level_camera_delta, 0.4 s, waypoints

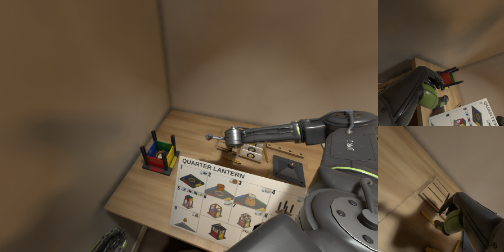R 214 582 461, 14 99 -5, 31 0 95, 8, tips 15 30 124, 16 63 125, 7 44 75, -10 41 66, -21 39 60. L -203 528 95, 62 -8 78, 75 -26 -61, 26, tips 15 -27 124, 21 -67 125, 4 -67 126, -12 -68 122, -27 -70 109. Base. Camera 680, 0 66 75, 100 0 0

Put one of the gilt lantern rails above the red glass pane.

R519526501500512498501t500500500i500500500m500500500r500500500l500500500 L500500500500500500499t500500500i500500500m500500500r500501500l500500500
